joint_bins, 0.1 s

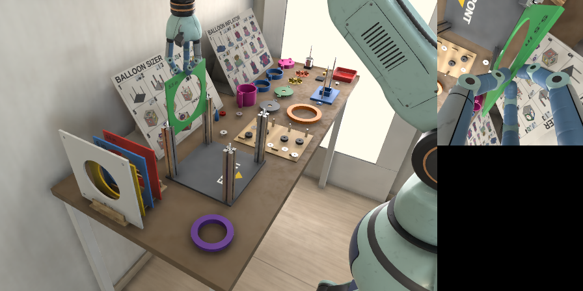R joints 10 35 61 1 75 -9, 603 -104 323, 4 -2 -100, 100 -1 4, 10, tips 0 -7 146, 14 9 147, -13 9 148. Torso joints 280. Base. Camera 101 562 690, 41 -68 -60, -86 -51 0

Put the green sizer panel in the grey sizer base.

128 132 133 128 121 128 0 128 128 128 128 128 128 128 128 128 128 128 128 128
